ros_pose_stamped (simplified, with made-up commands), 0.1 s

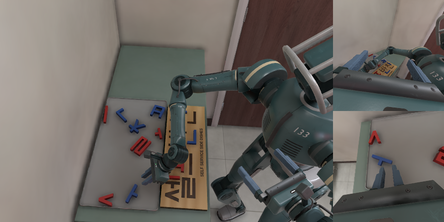R 574 -160 877, 59 -18 -79, -29 -96 -1, 21. L 346 124 1291, 5 -100 -7, -100 -5 0, 110. Base. Camera 744 367 1946, -29 -58 -76, -91 42 2
right_pose: {position: {x: 0.5735, y: -0.1604, z: 0.8767}, orientation: {x: 0.936, y: -0.142, z: 0.320, w: 0.046}}
right_gripper: {position: 0.0208}
left_pose: {position: {x: 0.3464, y: 0.1235, z: 1.2906}, orientation: {x: 0.528, y: -0.506, z: 0.494, w: 0.470}}
left_gripper: {position: 0.1100}
base: {forward: 0.0000, left: 0.0000, turn_left: 0.000}

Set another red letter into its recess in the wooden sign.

right_pose: {position: {x: 0.6299, y: -0.1680, z: 0.8718}, orientation: {x: 0.939, y: -0.097, z: 0.330, w: 0.029}}
left_pose: {position: {x: 0.3468, y: 0.1236, z: 1.2903}, orientation: {x: 0.528, y: -0.506, z: 0.494, w: 0.470}}
